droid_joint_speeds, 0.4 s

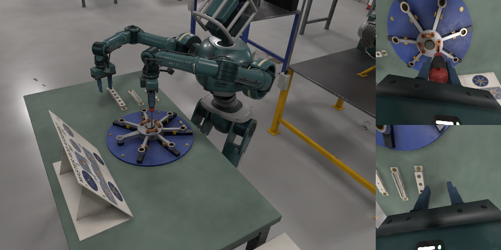R joints 104 78 -97 101 -86 96 -59, 413 -430 142, 0 0 -100, 99 -15 0, 42. L joints 117 -2 -99 76 117 -87 36, 427 -87 223, 2 0 -100, 63 77 1, 33. Torso joints 402. Base. Camera 1212 734 955, -63 -49 -60, -64 77 4

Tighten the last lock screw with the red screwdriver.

[0.00, 0.00, 0.00, 0.00, 0.00, -0.01, 0.00, 0.62, -0.20, 0.04, 0.24, 0.02, -0.24, -0.16, -2.17, 1.00, 0.003, 0.000, 0.000, 0.000]
